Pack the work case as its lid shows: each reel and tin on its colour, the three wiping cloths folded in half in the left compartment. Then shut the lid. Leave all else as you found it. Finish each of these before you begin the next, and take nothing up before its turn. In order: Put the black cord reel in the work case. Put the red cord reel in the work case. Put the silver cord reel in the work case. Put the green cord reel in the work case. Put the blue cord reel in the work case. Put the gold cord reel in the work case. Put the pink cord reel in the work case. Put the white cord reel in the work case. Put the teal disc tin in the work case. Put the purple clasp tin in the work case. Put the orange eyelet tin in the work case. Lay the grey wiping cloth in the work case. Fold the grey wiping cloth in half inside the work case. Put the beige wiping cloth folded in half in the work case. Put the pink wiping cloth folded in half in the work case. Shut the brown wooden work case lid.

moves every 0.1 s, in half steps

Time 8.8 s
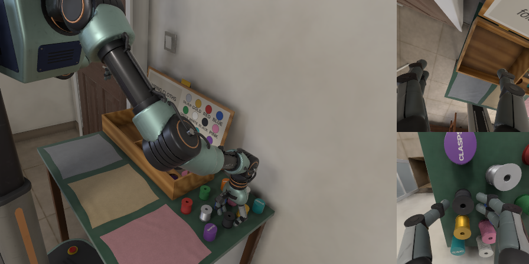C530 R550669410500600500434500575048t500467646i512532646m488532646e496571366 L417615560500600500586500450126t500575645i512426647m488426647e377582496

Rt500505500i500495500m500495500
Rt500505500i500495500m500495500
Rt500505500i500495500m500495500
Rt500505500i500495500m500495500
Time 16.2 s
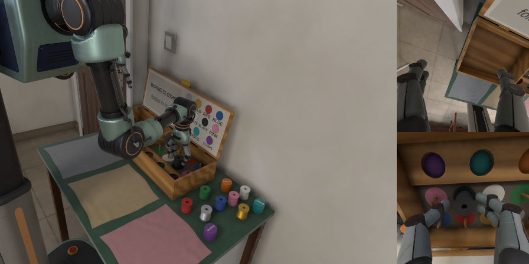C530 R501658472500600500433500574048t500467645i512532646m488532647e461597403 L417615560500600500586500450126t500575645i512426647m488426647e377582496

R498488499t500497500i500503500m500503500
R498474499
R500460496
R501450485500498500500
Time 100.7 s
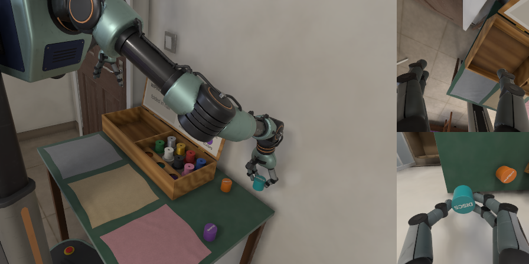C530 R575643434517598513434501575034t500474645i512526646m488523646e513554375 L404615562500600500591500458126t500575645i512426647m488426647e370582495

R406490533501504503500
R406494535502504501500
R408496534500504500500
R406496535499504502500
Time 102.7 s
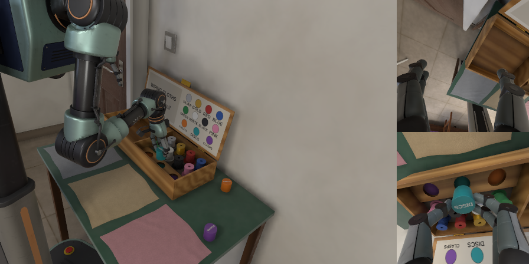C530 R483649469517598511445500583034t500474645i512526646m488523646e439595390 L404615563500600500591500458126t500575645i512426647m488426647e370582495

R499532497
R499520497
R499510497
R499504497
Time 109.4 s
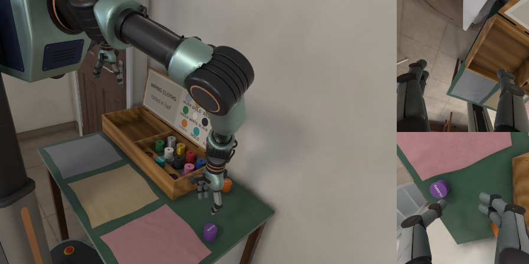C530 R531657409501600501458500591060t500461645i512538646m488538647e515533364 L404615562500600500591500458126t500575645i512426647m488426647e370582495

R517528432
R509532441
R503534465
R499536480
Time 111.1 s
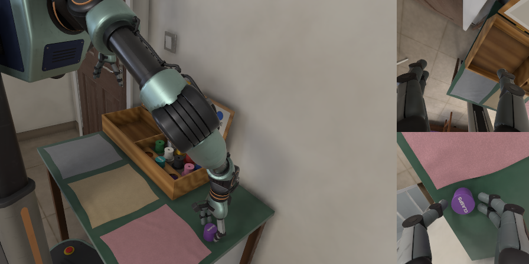C530 R534670396500600500459500591056t500463646i512536646m488536647e502550356 L404615562500600500591500458126t500575645i512426647m488426647e370582495

Rt500505500i500495500m500495500
Rt500505500i500495500m500495500
Rt500505500i500495500m500495500
Rt500505500i500495500m500495500
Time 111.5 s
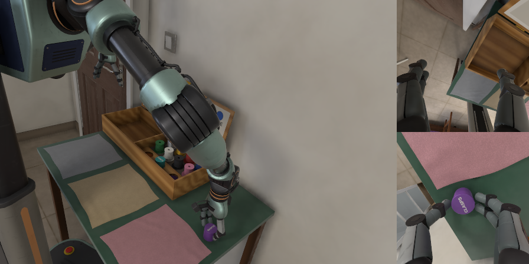C530 R534670396500600500459500591043t500470646i512530646m488530647e502550356 L404615562500600500591500458126t500575645i512426647m488426647e370582495

Rt500505500i500495500m500495500
Rt500505500i500495500m500495500
Rt500500499i500501500m500495500
Rt500502499i500499499m500498499
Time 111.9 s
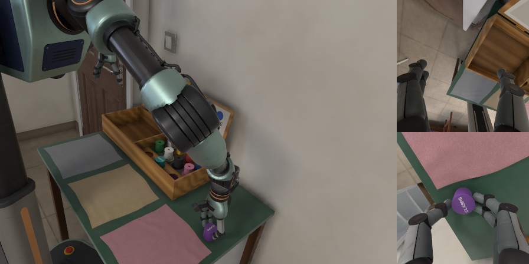C530 R534670396500600500459500591037t500472646i512527647m488525647e502550356 L404615562500600500591500458126t500575645i512426647m488426647e370582495

Rt500507498i500495499m500496499
Rt500512497i500492498m500494498
Rt500509498i500494499m500495499
Rm500494498
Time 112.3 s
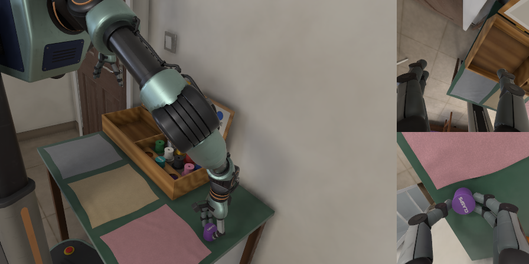C530 R534670396500600500459500591035t500474645i512527646m488525647e502550356 L404615562500600500591500458126t500575645i512426647m488426647e370582495

hold
hold
R498486499
R497472503
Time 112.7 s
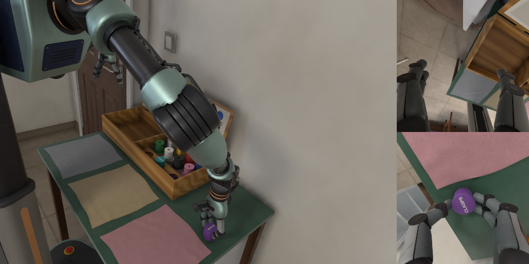C530 R534669396500600500459500591035t500474645i512527646m488525646e503549356 L404615562500600500591500458126t500575645i512426647m488426647e370582495

R493458512502502501500
R490450526
R486446548500504500500
R480448570500506500500
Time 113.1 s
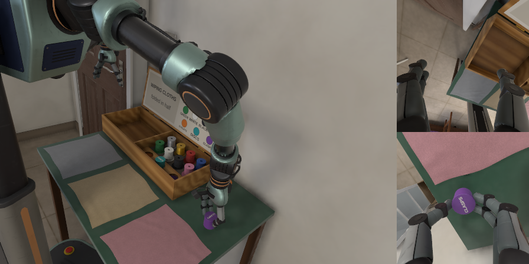C530 R533659402500600500461500592035t500474645i512527646m488525646e514534362 L404615562500600500591500458126t500575645i512426647m488426647e370582495

R479446580500508500500
R476446581500508500500
R473448584500508500500e509494516
R470450581500508500500e471554459
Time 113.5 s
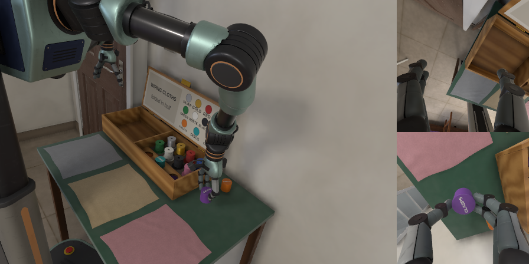C530 R528649421500600500466500594035t500474645i512527646m488525646e521526373 L404615563500600500591500458126t500575645i512426647m488426647e370582495

R461460571502508501500
R450472565502506501500t500509498i500493499
R437484564m500493499
R427492564500504500500t500510497i500492498m500493498
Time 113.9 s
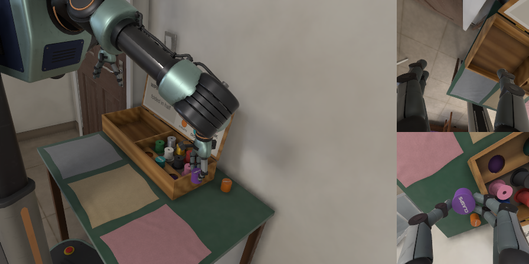C530 R520643434500600500471500596035t500474645i512527647m488525646e509550364 L404615562500600500591500458126t500575645i512426647m488426647e370582495

R420496564
R417498563501504498500
R433510547501504498500
R449528534500504500500
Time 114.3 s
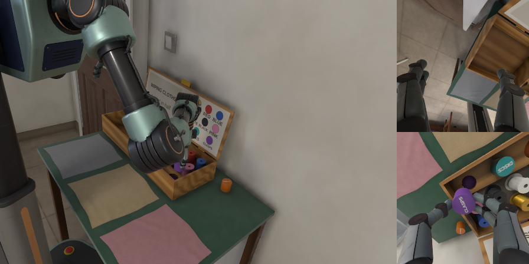C530 R502643449500600501473499596034t500474645i512526646m488525646e486579370 L404615563500600500591500458126t500575645i512426647m488426647e370582495

R468540518
R485542507
R497536501
R499524497
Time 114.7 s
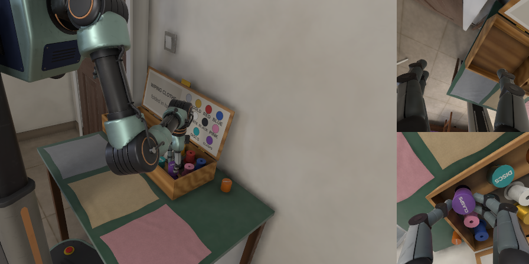C530 R498652451500600500474500597034t500474645i512526646m488525646e474587375 L404615562500600500591500458126t500575645i512426647m488426647e370582495

R499512497
R499506497
hold
R498500499
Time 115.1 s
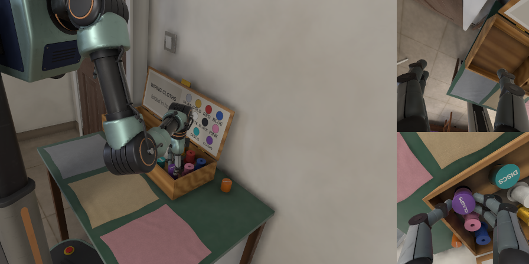C530 R498654451500600500474500597034t500474645i512526646m488525646e473587376 L404615562500600500591500458126t500575645i512426647m488426647e370582495

hold
hold
R496500499
R497502497
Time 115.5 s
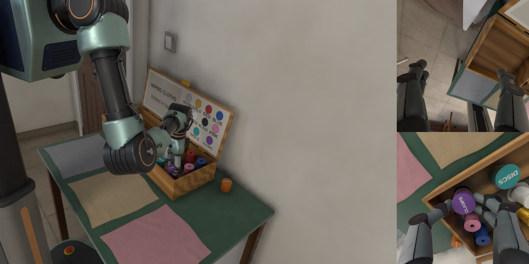C530 R498654451500600500474499597034t500474645i512526646m488525646e473587376 L404615562500600500591500458126t500575645i512426647m488426647e370582495

R497504497
R498506499
R498506499
R498506499
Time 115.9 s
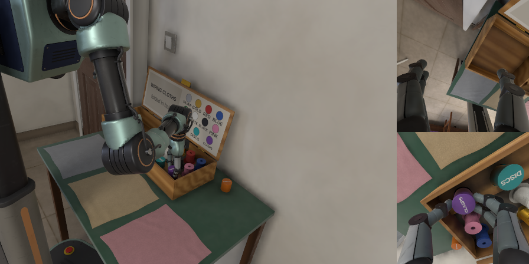C530 R498656451500600500474500597034t500474645i512526646m488525646e472588376 L404615562500600500591500458126t500575645i512426647m488426647e370582495

R498506499
R498506499
R499506497
R499504497
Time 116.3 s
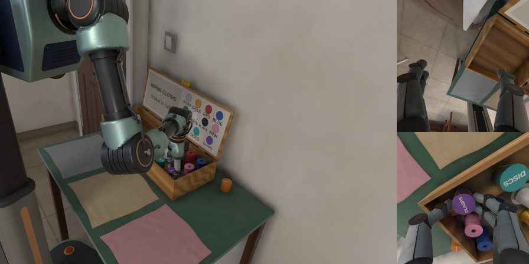C530 R498658451500600500474500597034t500474645i512526646m488525646e471588376 L404615562500600500591500458126t500575645i512426647m488426647e370582495

R498502499
R498502499
hold
hold
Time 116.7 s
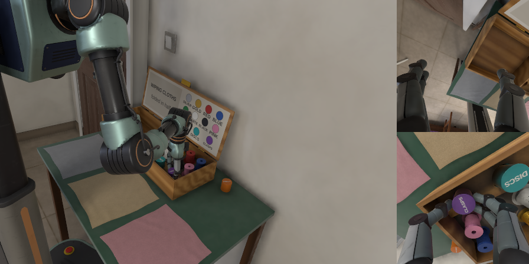C530 R498659451500600500474499597034t500474645i512526646m488525646e471588377 L404615562500600500591500458126t500575645i512426647m488426647e370582495

Rt500507498i500494498m500495499
Rt500502500i500498500m500498500
Rt500499500i500501500m500501500
Rt500498500i500502500m500502500
Rt500497500i500503500m500503500
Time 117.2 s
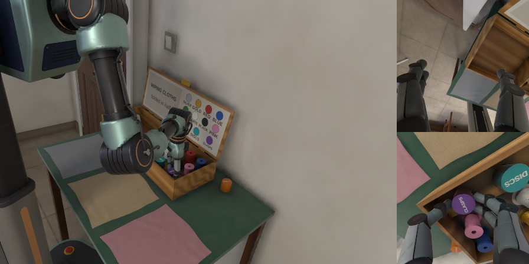C530 R498659451500600500474500597039t500472645i512528647m488527647e471588377 L404615562500600500591500458126t500575645i512426647m488426647e370582495

Rt500496500i500504500m500504500
Rt500495500i500505500m500506500
Ri500503500
Rt500497500i500502500
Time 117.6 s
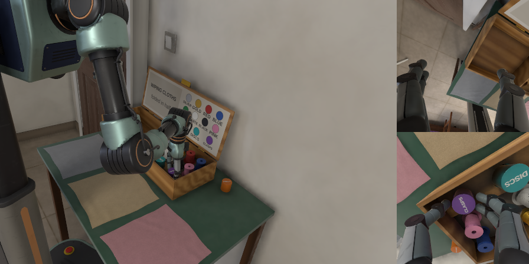C530 R498659451500600500474500597048t500467645i512532647m488532647e471588377 L404615562500600500591500458126t500575645i512426647m488426647e370582495

hold
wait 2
R496486499t500498500i500502500m500502500
R496472499
R501456498t500498500i500502500
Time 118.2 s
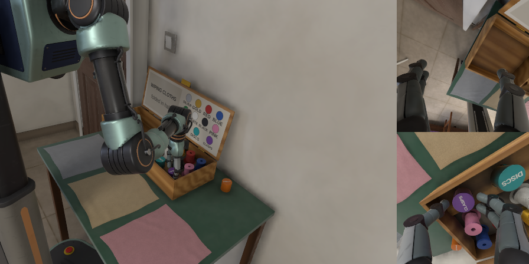C530 R498656451500600501474499597052t500465645i512534646m488534647e472588376 L404615562500600500591500458126t500575645i512426647m488426647e370582495

R509448499
R537452503500492500500
R568462506501484498500
R585476506501480498500
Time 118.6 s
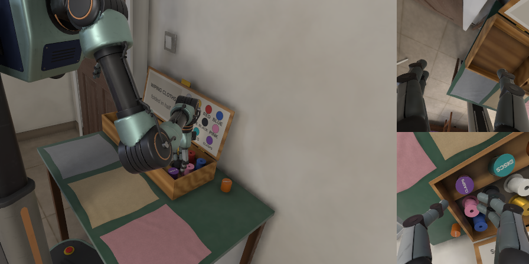C530 R504647452500600501470499595053t500464645i512535646m488534647e484582375 L404615562500600500591500458126t500575645i512426647m488426647e370582495

R593486507501476498500
R598492507501474498500
R598498507501472496500
R599500505501472496500
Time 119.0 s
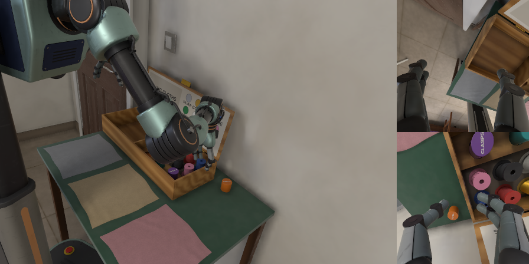C530 R527645454502600501451500587053t500464645i512535646m488534647e497576379 L404615562500600500591500458126t500575645i512426647m488426647e370582495

R596502506501472496500
R590506506502470494500
R577516505502472494500
R559534503501482496500
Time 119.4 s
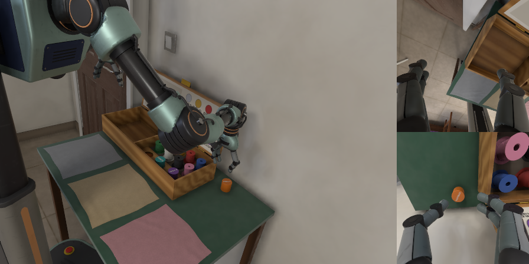C530 R547647455503600503434500575053t500464645i512535646m488534647e502575388 L404615562500600500591500458126t500575645i512426647m488426647e370582495

R540550502501492498500
R517558500
R503560499
R498558499
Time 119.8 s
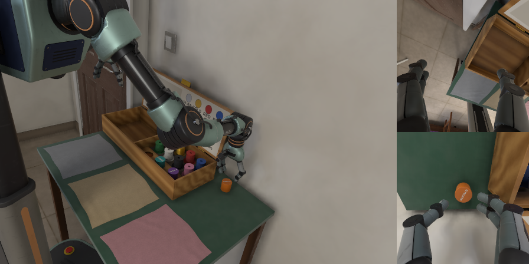C530 R553660456503600503431500572053t500464645i512535646m488534647e500579397 L404615562500600500591500458126t500575645i512426647m488426647e370582495

R498552499
R496538499
R496524500
R496510499
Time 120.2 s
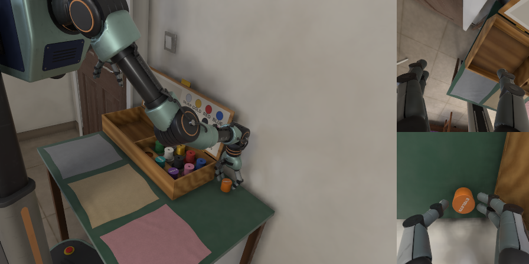C530 R553669456503600503431500572053t500464645i512535646m488534647e497581402 L404615562500600500591500458126t500575645i512426647m488426647e370582495

hold
hold
R498498499
R498498499
Rt500504500i500496500m500496500
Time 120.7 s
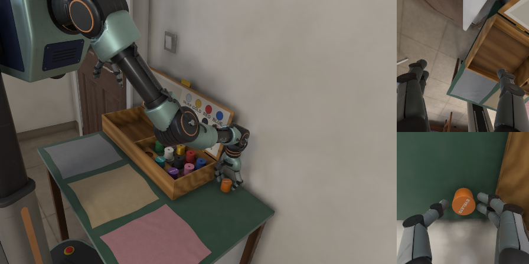C530 R553670456504600504431500572053t500464645i512535646m488534647e497581403 L404615562500600500591500458126t500575645i512426647m488426647e370582495

Rt500505500i500495500m500495500
Rt500505500m500495500
Rt500505500i500495500m500495500
Rt500505500i500495500m500495500
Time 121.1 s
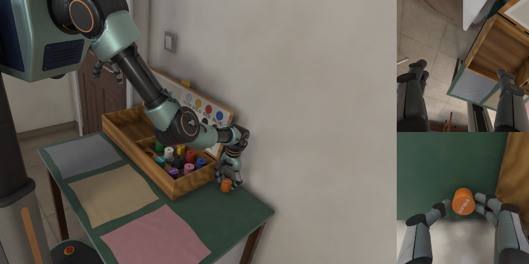C530 R553670456504600503431500572043t500469645i512530647m488529647e497581403 L404615562500600500591500458126t500575645i512426647m488426647e370582495

Rt500505500i500495500m500495500
Rt500505500i500495500m500495500
Rt500501500i500495500m500499500
Rt500503499i500498499m500498499
Rt500508498i500496499m500494499
Rt500511497i500494498m500492498
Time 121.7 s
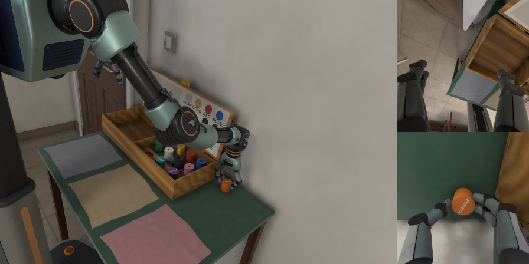C530 R553670456504600503431500572035t500473646i512526647m488526647e497581403 L404615562500600500591500458126t500575645i512426647m488426647e370582495

Rt500508498i500495499m500494499
Rt500508498i500494499m500493499
hold
Rm500493498
Rt500509498
hold
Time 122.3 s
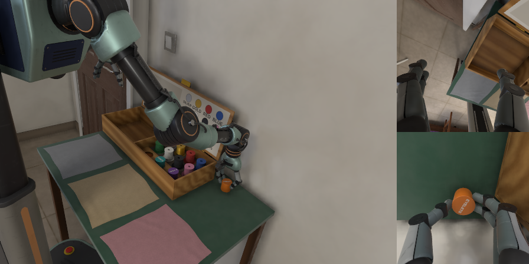C530 R553670456504600503431500572035t500474646i512525647m488526647e497581403 L404615562500600500591500458126t500575645i512426647m488426647e370582495

R498496499t500509497i500493498m500492498
R498486499
R498472499t500510497
R495454496
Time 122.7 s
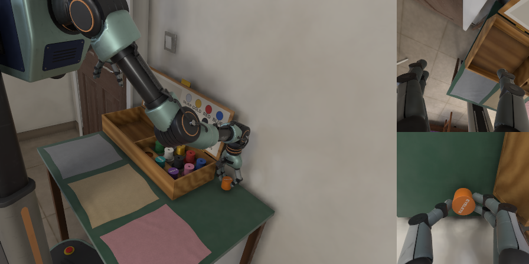C530 R553666456504600504431500572034t500474645i512525647m488526647e498581401 L404615562500600500591500458126t500575645i512426647m488426647e370582495

R492442493
R482436487
R470430478i500492498m500491498
R457432471t500511497
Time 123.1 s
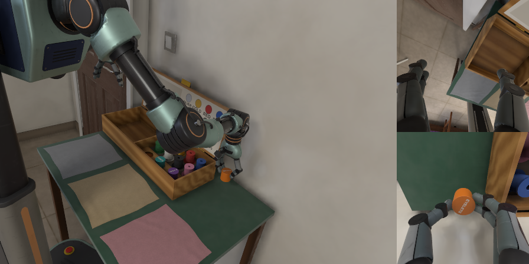C530 R549652453504600503431501572034t500474645i512525647m488526647e501576389 L404615562500600500591500458126t500575645i512426647m488426647e370582495

R449436472
R434446492500498500500
R424458521499496502500
R425478547499496502500
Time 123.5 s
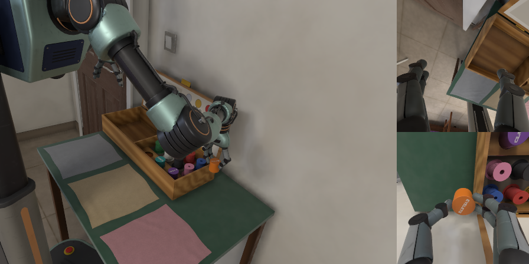C530 R537643452504600503430501571034t500474645i512525647m488526647e502570378 L404615562500600500591500458126t500575645i512426647m488426647e370582495

R429492565500496500500
R430498572500496500500
R430498572500496500500
R429498569500494500500
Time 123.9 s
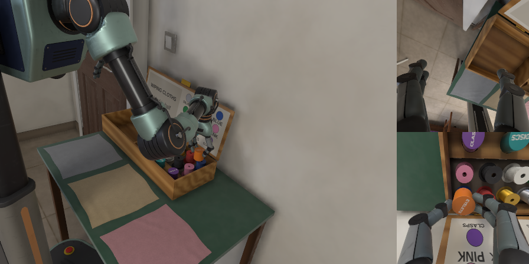C530 R519642469504600504427500569034t500474645i512525647m488526647e489585391 L404615563500600500591500458126t500575645i512426647m488426647e370582495

R429498569
R431498570500496500500
R428500571500496500500
R432500566500496500500
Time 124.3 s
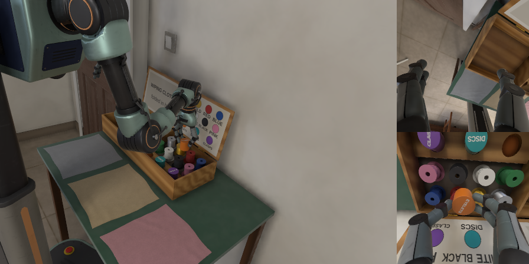C530 R504642484504600504425500566034t500474645i512525647m488526647e472594408 L404615562500600500591500458126t500575645i512426647m488426647e370582495

R438498562500496500500
R448498553500496500500
R457498541
R470498527503498499500
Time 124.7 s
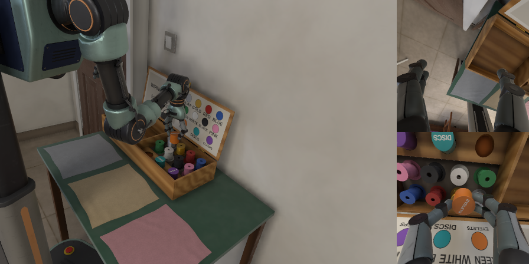C530 R494642495503600503424500565034t500474645i512525647m488526647e459596421 L404615563500600500591500458126t500575645i512426647m488426647e370582495

R480496518503498499500
R488498508
hold
hold
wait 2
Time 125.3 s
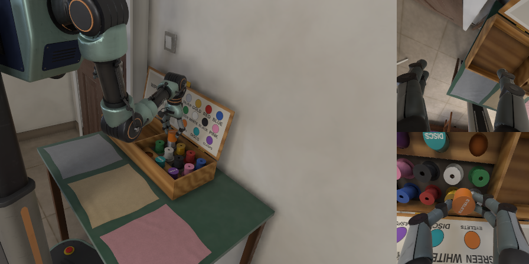C530 R492642497504600504423500564034t500474645i512525647m488526647e456596423 L404615562500600500591500458126t500575645i512426647m488426647e370582495

hold
R500500496
hold
hold
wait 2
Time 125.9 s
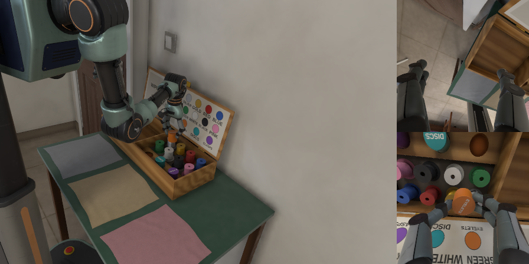C530 R492643497504600504423500564034t500474645i512525647m488526647e456596423 L404615562500600500591500458126t500575645i512426647m488426647e370582495

B499503499
B498505497
B497507495
B497508495
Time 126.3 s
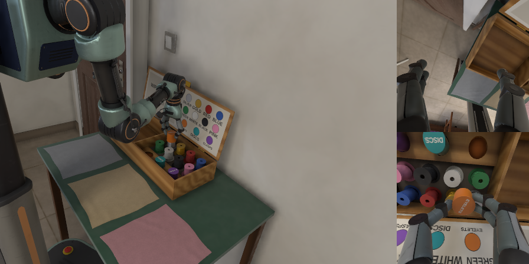C530 R491643496504600504424500565034t500474645i512525647m488526647e454596422 L403615562500600500590500457126t500575645i512426647m488426647e369582495

B497508496
B498506496
B499504497
hold
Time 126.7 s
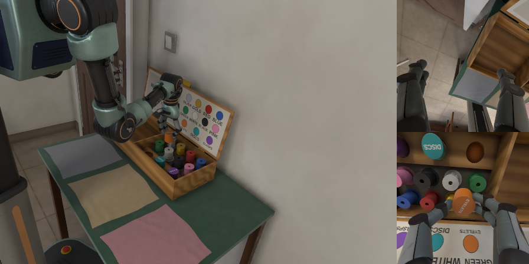C530 R489643495504600504425500566034t500474645i512525647m488526647e452596422 L402615563500600500590500456126t500575645i512426647m488426647e367582496

hold
R501498498
hold
hold
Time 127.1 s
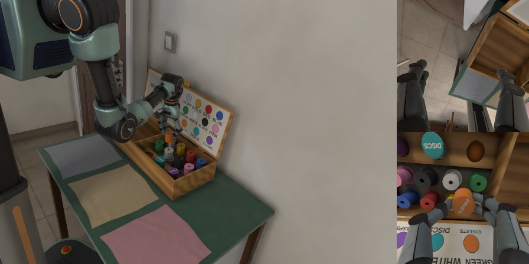C530 R489643495504600504425500566034t500474645i512525647m488526647e452596422 L402615563500600500590500456126t500575645i512426647m488426647e367582496

hold
hold
hold
hold
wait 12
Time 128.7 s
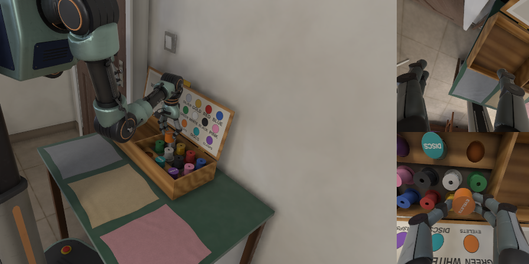C530 R489643495504600504425500566034t500474645i512525647m488526647e452596422 L402615563500600500590500456126t500575645i512426647m488426647e367582496

B493500500
B478500500
B463500500
B455500500
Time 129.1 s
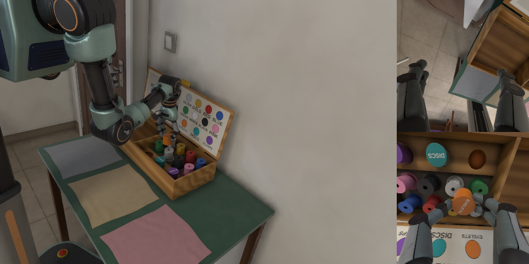C530 R486644489504600503425501566034t500474645i512525647m488526647e448596414 L399616557499600499590500456126t500575645i512426647m488426647e363582488

B458500500
B469500500
B487501500
B499509500
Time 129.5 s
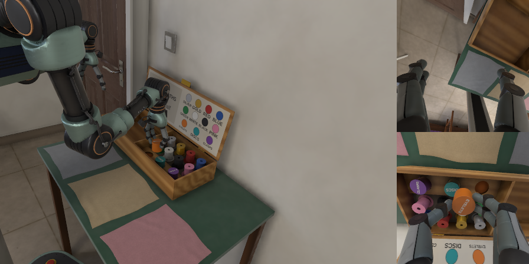C530 R478641473505600505425500566034t500474645i512525647m488526647e442596402 L391614540500600501590500456126t500575645i512426647m488426647e357582476

B503523500
B502534500
B500534500
B499522500
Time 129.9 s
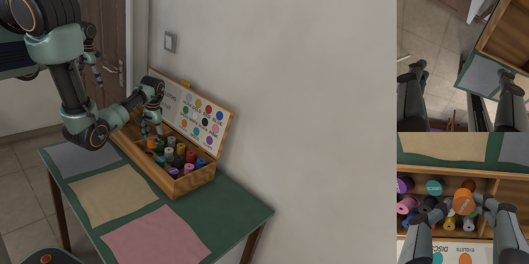C530 R469643483504600504425501566034t500474645i512525647m488526647e431596408 L382616551500600499590500456126t500575645i512426647m488426647e347582482

hold
hold
hold
hold
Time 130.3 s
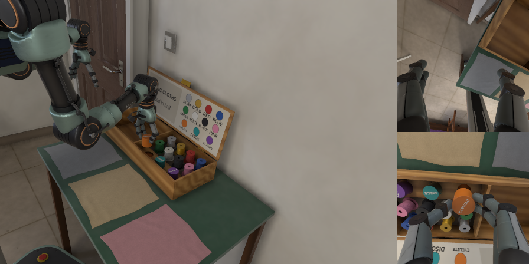C530 R468643482504600504425500566034t500474645i512525647m488526647e430596409 L381615549500600500590500456126t500575645i512426647m488426647e345582483

hold
hold
hold
hold
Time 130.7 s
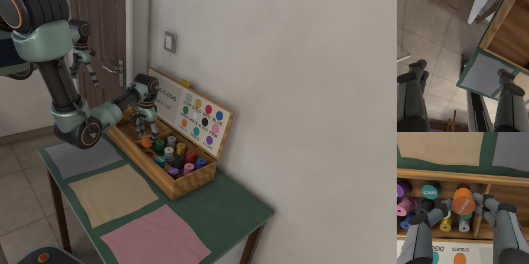C530 R466642483504600504425501566034t500474645i512525647m488526647e430596409 L379615550500600500590500456126t500575645i512426647m488426647e345582483

hold
hold
R500500500500504500500
R497500501500508500500
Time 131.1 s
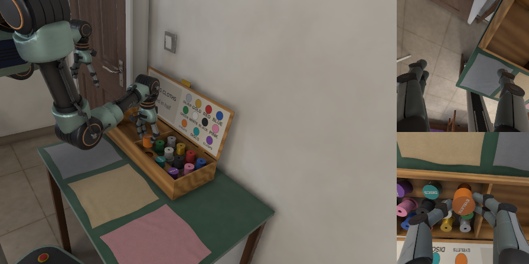C530 R467643482504600504425500567034t500474645i512525647m488526647e430596409 L381615550500600500590500456126t500575645i512426647m488426647e345582483

R497502503500508500500 L494498498
R499504502500510500500
R501506503500510500500
R503508503500510500500
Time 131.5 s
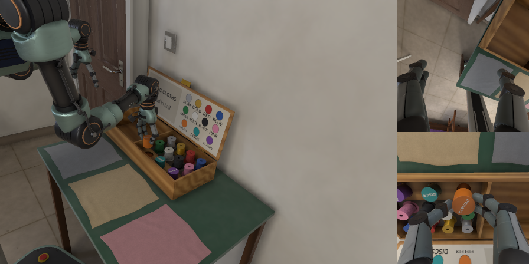C530 R467644483504600503430500572034t500474645i512525647m488526647e430595410 L380615550500600500590500456126t500575645i512426647m488426647e345582483

R501516503502508501500
R500526500502506501500
R499532497
R498532499500500500500
